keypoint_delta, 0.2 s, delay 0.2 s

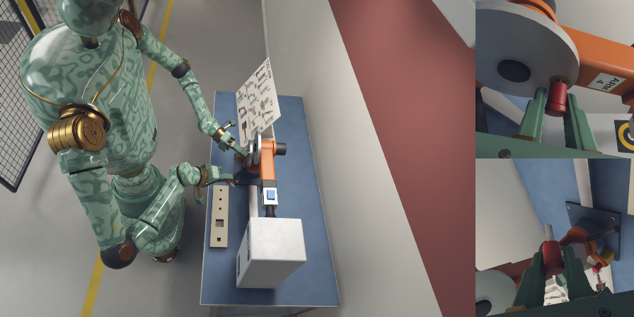R 47 919 534, 74 58 33, -63 77 7, 20. L 123 972 687, 81 22 -55, -3 -91 -42, 20. Base. Camera 1147, 8 82 56, 100 -9 0

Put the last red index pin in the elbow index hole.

R498479506496488515529461503 L504500500501517511500481494 B500500500
